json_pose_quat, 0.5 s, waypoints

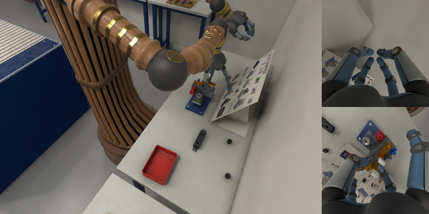R 561 42 167, 4 0 -100, 9 100 0, 14, tips 0 -17 177, 116 0 177, 0 17 178, -116 0 177. L 674 460 238, 75 27 -60, -11 95 29, 19, tips 0 19 179, 20 0 179, 0 -19 179, -19 0 179. Base. Camera 654 -721 845, -27 57 -78, 90 43 0
{"right": {"position": [0.561, 0.042, 0.167], "rotation": [0.020, 0.047, 0.999, 0.000], "gripper": 0.014, "thumb": [0.000, -0.017, 0.177], "index": [0.116, 0.000, 0.177], "middle": [0.000, 0.017, 0.178], "ring": [-0.116, 0.000, 0.177]}, "left": {"position": [0.674, 0.460, 0.238], "rotation": [0.416, 0.014, 0.896, 0.157], "gripper": 0.019, "thumb": [0.000, 0.019, 0.179], "index": [0.020, 0.000, 0.179], "middle": [0.000, -0.019, 0.179], "ring": [-0.019, 0.000, 0.179]}, "base": [0.000, 0.000, 0.000]}

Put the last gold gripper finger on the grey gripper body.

{"right": {"position": [0.560, 0.041, 0.163], "rotation": [0.023, 0.040, 0.999, -0.004], "gripper": 0.000, "thumb": [0.000, 0.002, 0.167], "middle": [-0.001, -0.008, 0.162]}, "left": {"position": [0.674, 0.459, 0.238], "thumb": [0.000, 0.020, 0.179], "index": [0.020, 0.001, 0.179], "middle": [0.000, -0.020, 0.179]}}
